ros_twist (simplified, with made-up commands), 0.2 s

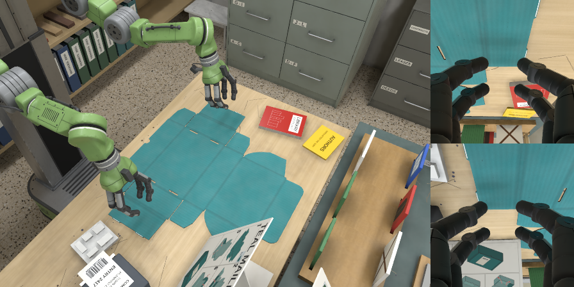R 684 -238 84, 38 1 -93, 1 100 1, 32, tips 18 -24 147, 18 24 146, -18 24 146, -18 -24 146. L 685 223 84, 38 0 -93, 0 100 0, 33, tips 18 25 147, 18 -24 146, -18 -24 146, -18 24 146. Base. Camera 1109 -557 934, -32 55 -77, 85 52 1

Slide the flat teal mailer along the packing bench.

right_twist: {linear: {x: 0.214, y: -0.033, z: -0.071}, angular: {x: -0.03, y: -0.18, z: 0.01}}
right_gripper: {position: 0.034}
right_thumb: {thumb_x: 0.000, thumb_y: 0.000, thumb_z: 0.000}
right_index: {index_x: 0.000, index_y: 0.000, index_z: 0.000}
right_middle: {middle_x: 0.000, middle_y: 0.000, middle_z: 0.000}
right_ring: {ring_x: 0.000, ring_y: 0.000, ring_z: 0.000}
left_twist: {linear: {x: 0.214, y: 0.023, z: -0.075}, angular: {x: 0.00, y: -0.15, z: -0.01}}
left_gripper: {position: 0.034}
left_thumb: {thumb_x: 0.000, thumb_y: 0.000, thumb_z: 0.000}
left_index: {index_x: 0.000, index_y: 0.000, index_z: 0.000}
left_middle: {middle_x: 0.000, middle_y: 0.000, middle_z: 0.000}
left_ring: {ring_x: 0.000, ring_y: 0.000, ring_z: 0.000}
cmd_vel: {linear: {x: 0.000, y: 0.000}, angular: {z: 0.00}}
